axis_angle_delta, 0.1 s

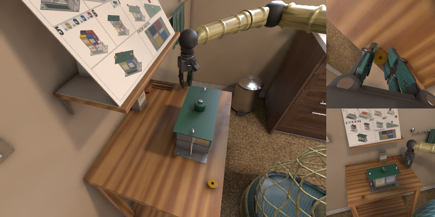R 816 -101 47, 1 1 -100, 74 67 2, 27. Camera 541 567 581, 38 -59 -71, -87 -49 -7

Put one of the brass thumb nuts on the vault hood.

position: -1.8 0.7 2.8; rotation: 0.17 -0.10 0.98 9.2; gripper: 2.2
